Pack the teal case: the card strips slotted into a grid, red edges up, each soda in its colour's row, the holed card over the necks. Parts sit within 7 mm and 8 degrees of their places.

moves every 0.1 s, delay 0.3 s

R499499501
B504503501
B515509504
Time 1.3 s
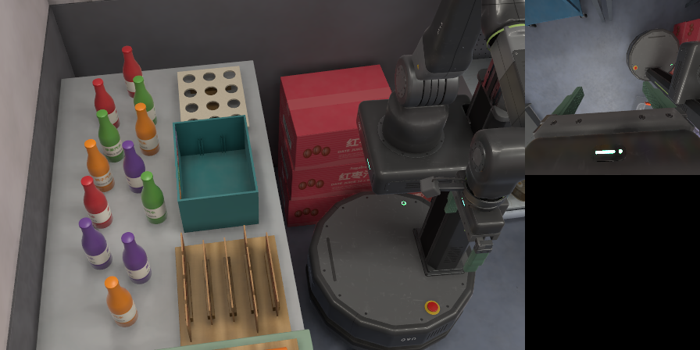C552 R587728388500600500492500600110e595634473

B528518508
R496501499 B539525512
B543529513
B542528512
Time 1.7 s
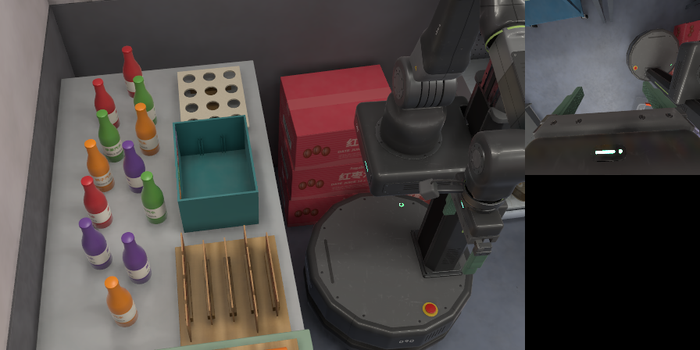C552 R583728384500600500491500600110e590634469

B535523510
B524515507
B510507503
hold
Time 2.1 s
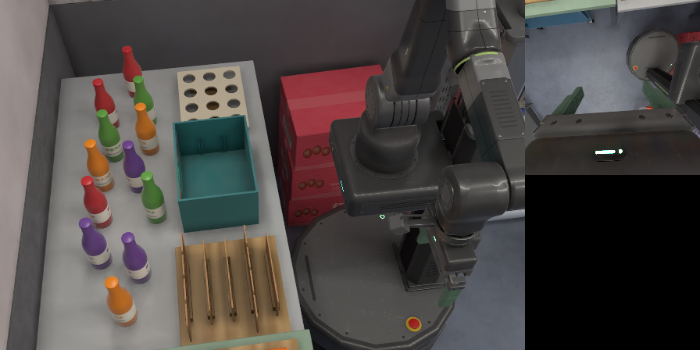C552 R570729369500600501487499599110e575634455

R503499502
hold
hold
hold
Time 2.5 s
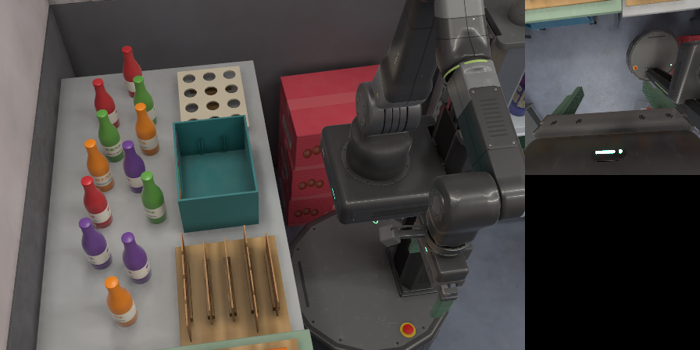C552 R569728368500600500487500599110e573634453

hold
hold
R489504505500504500460
R478509509500509500460
R466515513500513500460
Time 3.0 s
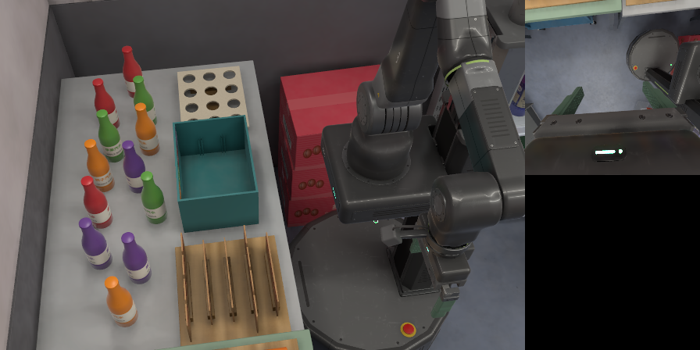C552 R569728367500600500487500599110e573634453

R458518516500516500500
R454520518500517500500
R454520519500518500460
R454520519500518501460
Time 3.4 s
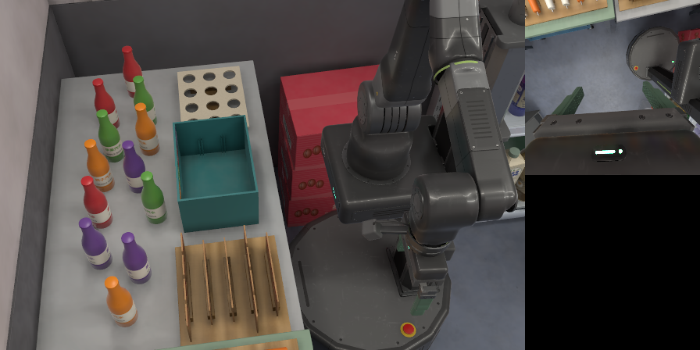C552 R558733371500600501501499600102e569634454

R454520518500518501475
R454520518500518501500
R454520518500518501500
R454520518500518501500
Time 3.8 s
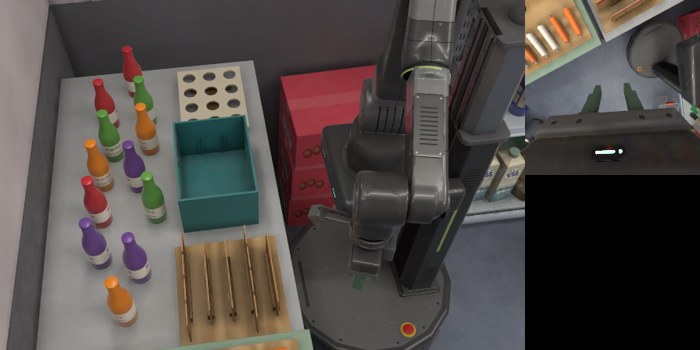C552 R538742379500600500528499596026e564634452

R454520518500518500500
R454520519500518500500
R454520518500518501500
R455520518500517501500
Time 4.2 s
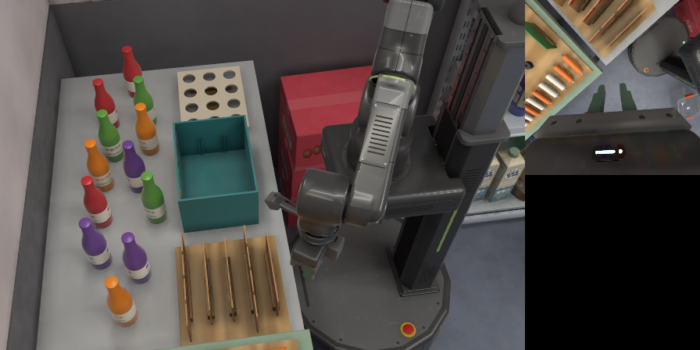C552 R518751387500600501553499585026e556636448

R455520518500517501500
R454520518500518501500
R454520518500518501500
R455520518500518501500
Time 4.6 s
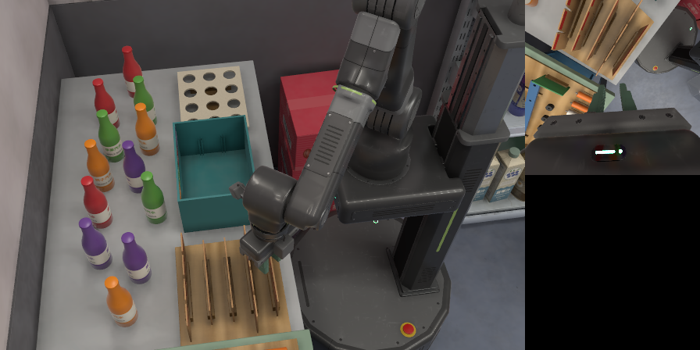C552 R499760394501600500573499568026e545640442

R455520518500518501500
R455520518500518500500
R456519518500517500500
R460517517500516501500
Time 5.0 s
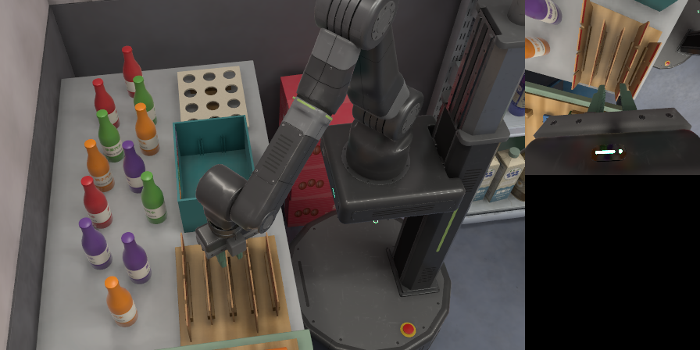C552 R479769402500600500589500545026e531646438

R467515514500514501500
R479513509500510501500
R490510505500506501500
R498505502
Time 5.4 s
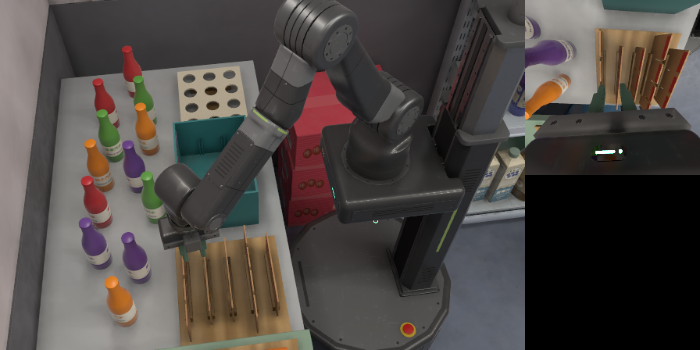C552 R460778409501600500598499522026e517654437

hold
hold
hold
R500499501
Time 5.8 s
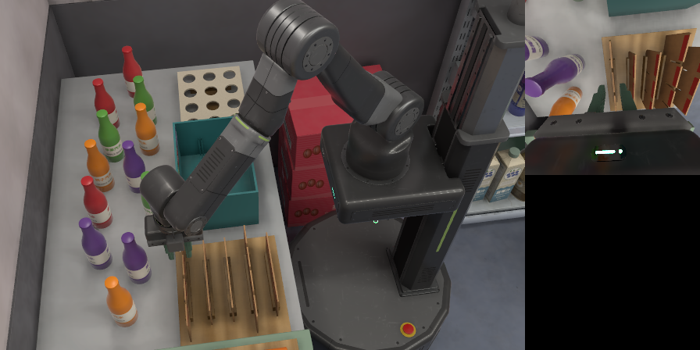C552 R456781411500600500599500514026e515656436

R501501500
R502508493499501500500
R504517485
R504525482
R504528483
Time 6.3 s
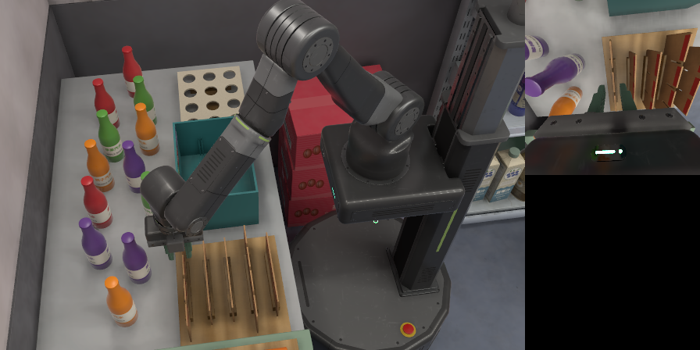C552 R456782410500600500599500514026e514657435

R503524490
R501517497
R501508501
hold
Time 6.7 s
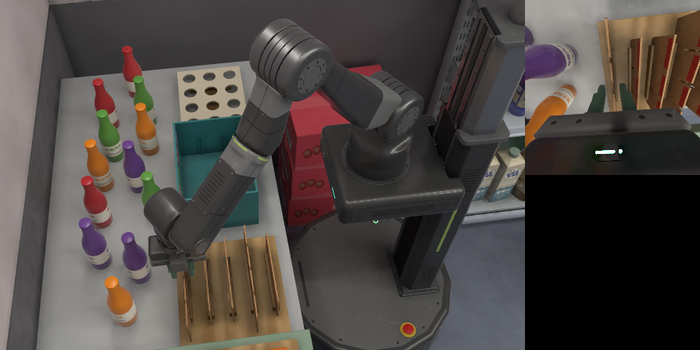C552 R457793403500600500599500513026e511664428

R501499501
R501499501500500500474
hold
hold
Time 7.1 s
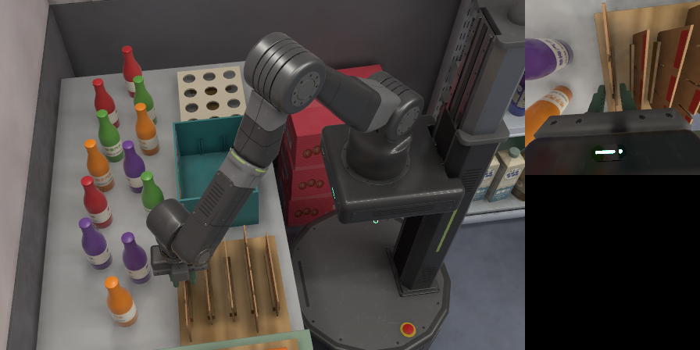C552 R457797402500600500599500513026e510665427

hold
hold
hold
R500497501
R500487501
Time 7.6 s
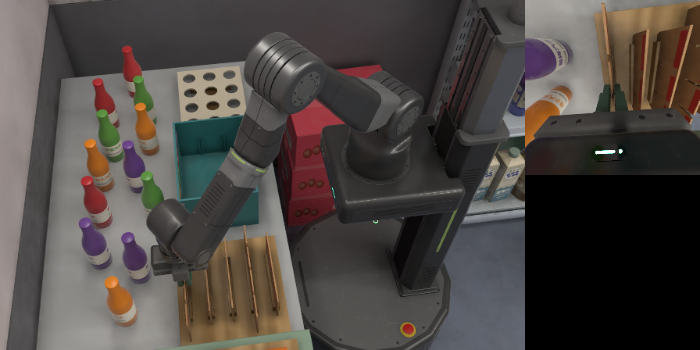C552 R457797402500600500599500513003e510665427

R501475501
R501462501500499500500
R501453501500498500500
R501449504500497500500
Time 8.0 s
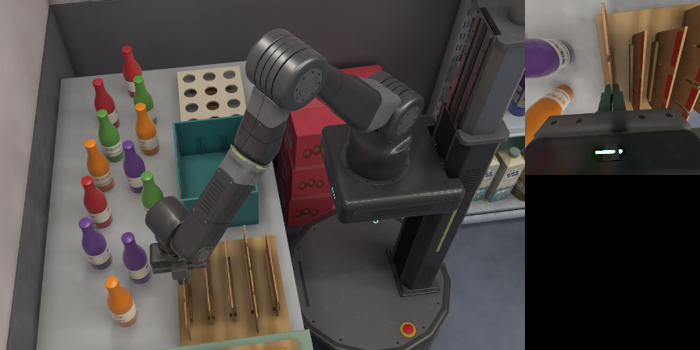C552 R457791402500600500599500513003e512662429

R501449509500496500500
R502456522500496500500
R503466535500496500500
R504479545500497500500
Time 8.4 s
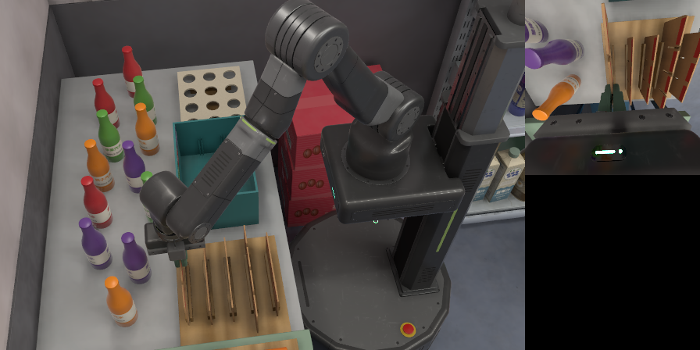C552 R458771404500600500598500518003e520652437

R504488551500497500500
R504493553500497500500
R505494553501497500500
R505494552501497500500
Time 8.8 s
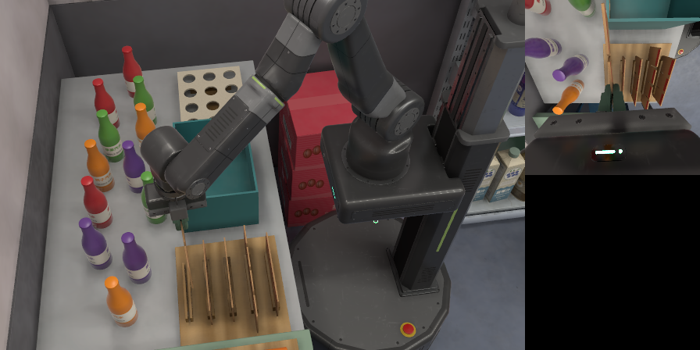C552 R459760422500600499597500523003e526644450

R505494552500496500500
R505494552500497500500
R505493552501497500500
R505493552501497500500
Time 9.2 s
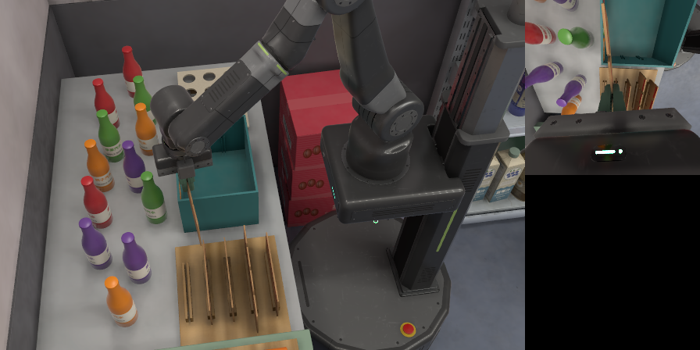C552 R461758444500600499596500528003e530640461

R504495551501497500500
R504503544501497500500
R503510533501497500500
R502513519500498500500
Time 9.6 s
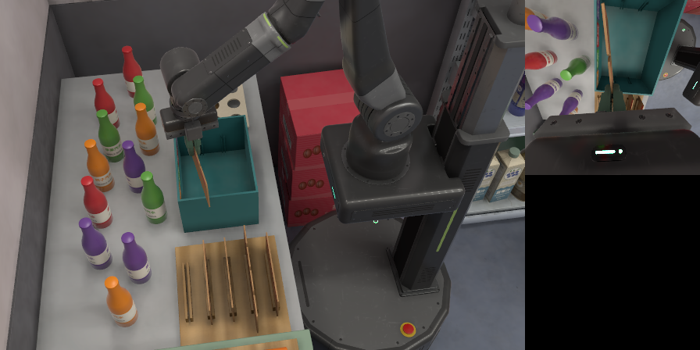C552 R463756467500600499595500532003e533637470

R501513508500499500500
R500508502
R501503500
hold
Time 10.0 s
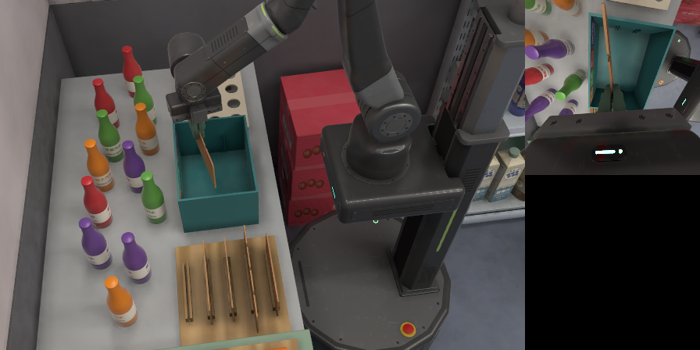C552 R463761476500600499594500535003e530638472

hold
hold
hold
R501499500
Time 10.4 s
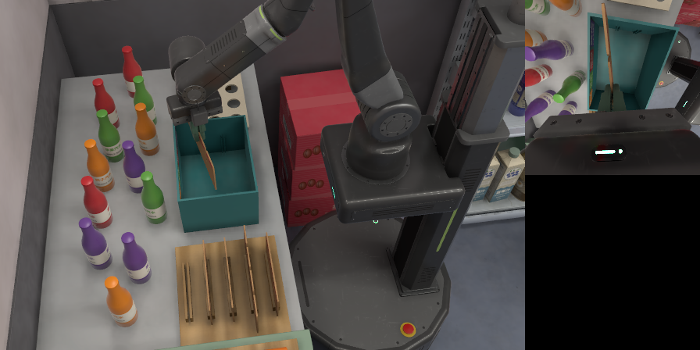C552 R464761476500600499594500535003e530638472

hold
hold
R501499500
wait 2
R501510499500499500500
R500520499501500500500
R500525499501505500500
R501525499500510501500
R501525500500513501500
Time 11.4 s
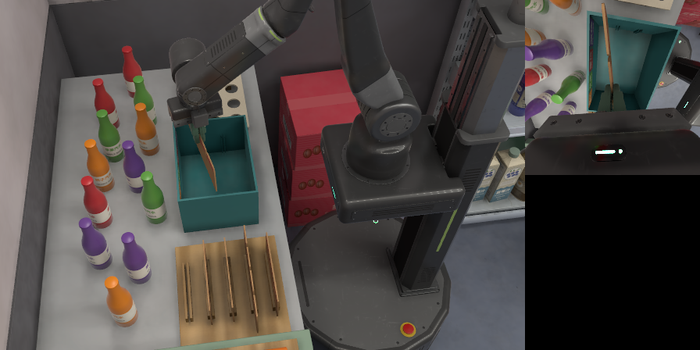C552 R464766476500600500594500535003e527639471

R501525501500513500500
R501524500500509500500
R500522500500505500500
R500522500
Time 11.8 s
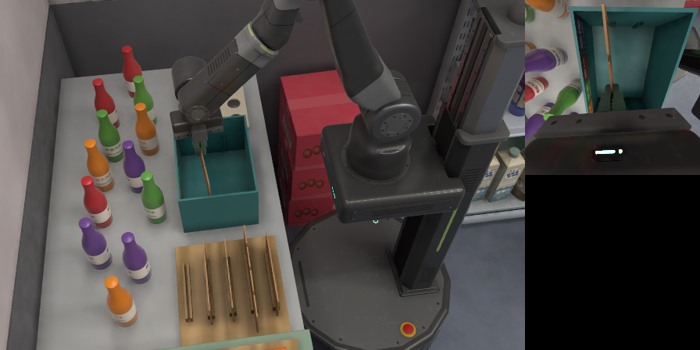C552 R464777476500600500598500519003e518644470

R501524501
R502525500
R501525500
R501521500
